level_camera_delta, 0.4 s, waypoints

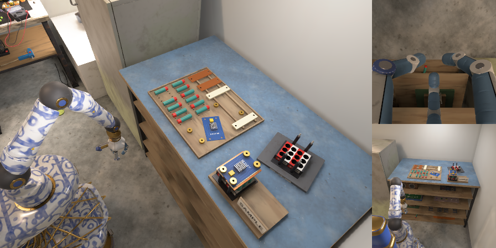R -348 1108 644, -8 100 -6, -6 5 100, 29, tips 0 -23 146, 19 11 146, -20 11 147. Base. Camera 1597, 1 79 61, 100 -2 0

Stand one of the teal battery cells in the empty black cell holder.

R499593500t500500500i500500500m500500500 B500500500
